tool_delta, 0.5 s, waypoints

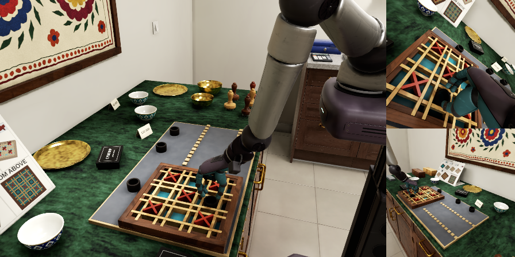R 49 568 685, 0 100 0, -92 0 39, 28, tips 15 24 125, 24 68 126, 6 67 125, -10 40 66, -21 39 60. Base. Camera 643, 0 46 89, 100 1 0

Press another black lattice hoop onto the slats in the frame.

R486512488500500500522t500485499i500516499m500518500r500500500l500500500 B500500501
